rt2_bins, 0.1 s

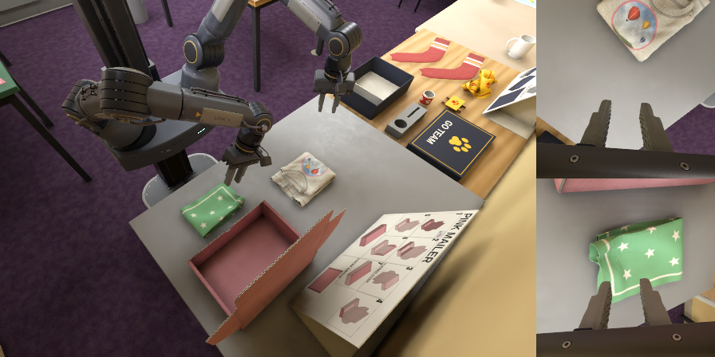R 452 -7 95, -2 -47 -88, -4 -88 47, 31. L 508 344 212, 0 0 -100, -77 -64 0, 31. Base. Camera 867 -265 832, -39 39 -83, 68 73 2

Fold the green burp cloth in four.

0 127 122 134 138 128 129 176 128 128 128 128 128 128 182 128 128 128
